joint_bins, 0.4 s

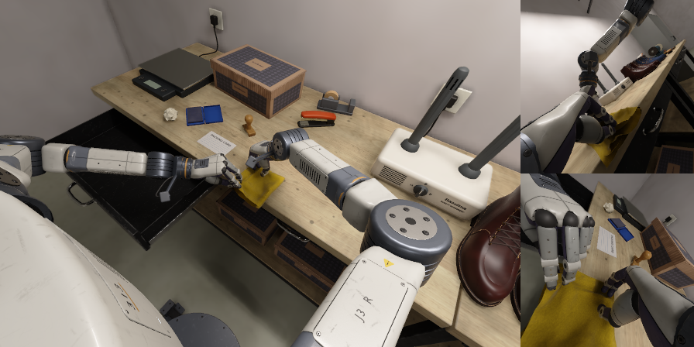R joints 85 10 -103 74 94 -38 -9, 580 109 916, 1 1 -100, 34 94 1, 22, tips 15 30 123, 24 67 125, 6 67 125, -10 40 60, -21 40 54. L joints 20 62 -51 118 21 2 32, 481 121 933, 45 -54 -71, -46 54 -70, 0, tips 15 -40 125, 24 -49 125, 6 -49 126, -10 -43 56, -22 -41 51. Torso joints 725. Base. Camera 166 -186 1510, 52 37 -77, 61 -79 3

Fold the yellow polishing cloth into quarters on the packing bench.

128 128 128 128 128 128 128 60 128 127 128 128 127 128 128 127 128 128 128 130 128 127 130 129 132 127 127 129 133 129 0 128 128 128 128 128 128 128 128 128 128 128 128 128 128 128 128 128 128 128
